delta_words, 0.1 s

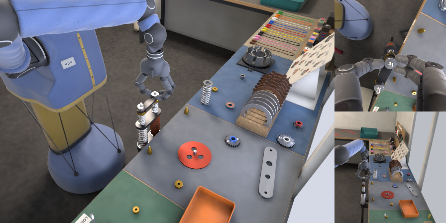R -28 639 783, 0 100 0, 97 0 -26, 23, tips 0 -25 159, 15 20 161, -15 19 161. Base. Camera 782, 2 68 73, 100 -3 0

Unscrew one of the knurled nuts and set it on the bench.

R right 0 tipaway 0 close 17t500505498i500496498m500497498 B500500500
